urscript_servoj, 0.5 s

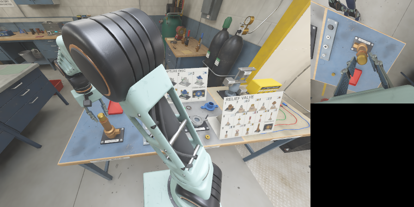R joints -56 27 -11 89 6 65 6, 384 384 1121, 0 0 -100, -61 80 0, 47. Torso joints 438. Base. Camera 0 126 1576, 69 -8 -72, -12 -99 0
servoj([-0.9700, 0.4708, -0.1964, 1.5473, 0.0971, 1.1355, 0.1023])
rq_move(168)
set_torso([0.438])
set_base([0.000, 0.000, 0.0000])

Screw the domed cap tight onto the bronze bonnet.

servoj([-0.8201, 0.4630, 0.0093, 1.5504, -0.0070, 1.1279, -0.9364])
set_base([0.000, 0.000, 0.0001])
